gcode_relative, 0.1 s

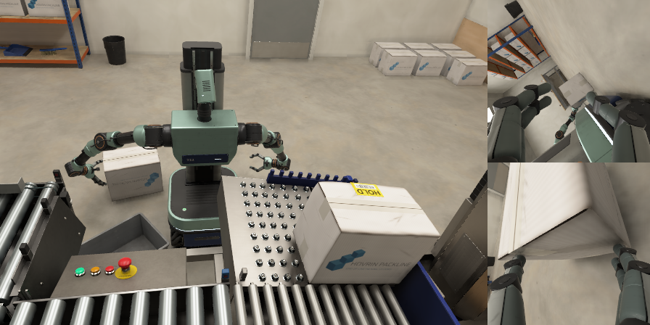R -259 -630 202, -62 44 -66, 76 12 -64, 126, tips 0 -76 146, 12 74 146, -12 74 146. L -333 342 184, -43 -87 -23, 62 -10 -78, 52, tips 0 35 145, 12 -34 147, -12 -34 147. Camera 1452 -63 1613, -77 15 -62, 14 99 7

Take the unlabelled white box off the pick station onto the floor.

T1 G91 G1 X-9.9 Y12.1 Z-0.8 A1.0 B-0.2 C-1.7 S126.1
T2 G91 G1 X0.0 Y0.0 Z0.0 A0.0 B0.0 C0.0 S52.5
